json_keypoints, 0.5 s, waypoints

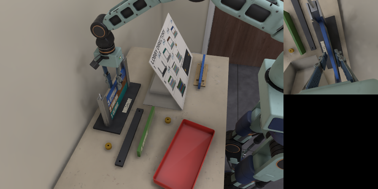R 672 14 145, 0 0 -100, 100 0 0, 32. Base. Camera 309 646 812, 24 -65 -72, -96 -29 -7
{"arm": {"points": [671.7, 13.9, 264.7, 645.7, 13.8, 144.7, 697.5, 13.8, 144.7]}, "base": [0.0, 0.0, 0.000]}

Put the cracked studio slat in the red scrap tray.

{"arm": {"points": [671.0, 14.1, 265.5, 661.4, 13.7, 145.5, 681.4, 13.8, 145.6]}, "base": [0.1, 0.2, 0.000]}
